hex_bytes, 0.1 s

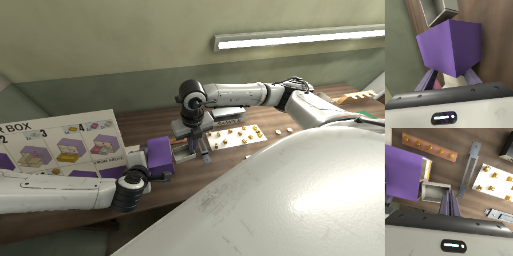R 2 455 277, 1 100 0, 93 -1 37, 2. L -189 498 258, -17 70 70, 16 72 -68, 70. Base. Camera 553, 0 76 65, 100 0 0

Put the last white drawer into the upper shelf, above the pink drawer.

8057DB7FF800800800FFE80080080080080080074E800800800
